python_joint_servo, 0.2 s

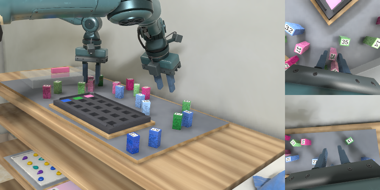R joints 95 5 -111 61 -92 50 36, 640 21 94, 43 20 -88, 42 -91 0, 34. L joints 95 52 -112 90 94 -72 91, 497 304 53, 0 0 -100, -81 59 0, 33. Torso joints 362. Base. Camera 83 -792 358, 48 83 -29, 87 -49 6
right.servo_j([1.651, 0.094, -1.945, 1.064, -1.605, 0.868, 0.623])
right.gripper.move(0.034)
left.servo_j([1.665, 0.905, -1.950, 1.570, 1.636, -1.264, 1.585])
left.gripper.move(0.033)
torso.move(0.362)
base.move(0.000, 0.000, 0.000)

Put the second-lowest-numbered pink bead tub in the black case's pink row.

left.servo_j([1.663, 0.904, -1.950, 1.569, 1.635, -1.262, 1.585])
left.gripper.move(0.013)
